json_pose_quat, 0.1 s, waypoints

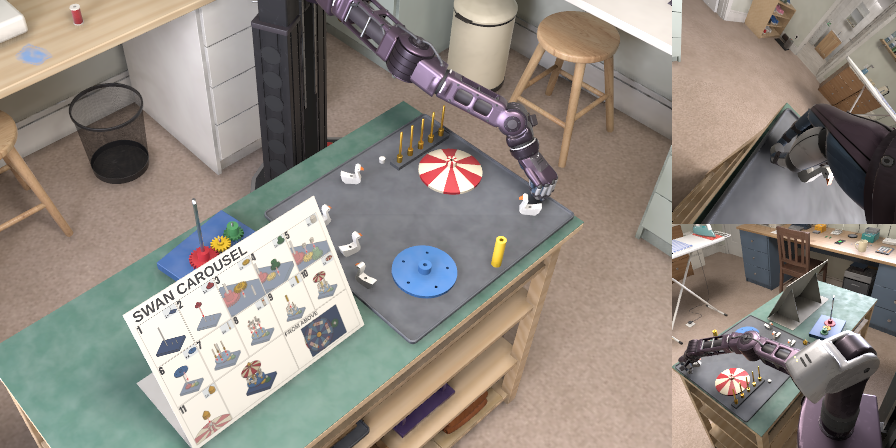R 682 -357 822, 0 0 -100, 93 -36 0, 2, tips 12 29 105, 13 51 106, 6 36 59, -8 34 53, -17 33 48. Base. Camera 770 -1786 2197, -26 62 -74, 92 39 0
{"arm": {"position": [0.682, -0.357, 0.822], "rotation": [0.000, -0.824, -0.567, 0.000], "gripper": 0.002, "thumb": [0.012, 0.029, 0.105], "index": [0.013, 0.051, 0.106], "middle": [0.006, 0.036, 0.059], "ring": [-0.008, 0.034, 0.053], "little": [-0.017, 0.033, 0.048]}, "base": [0.000, 0.000, 0.000]}

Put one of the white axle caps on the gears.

{"arm": {"position": [0.682, -0.357, 0.841], "gripper": 0.000, "thumb": [0.013, 0.038, 0.103], "index": [0.014, 0.042, 0.104], "middle": [0.006, 0.036, 0.056], "ring": [-0.008, 0.034, 0.052], "little": [-0.017, 0.033, 0.047]}, "base": [0.000, 0.000, 0.001]}
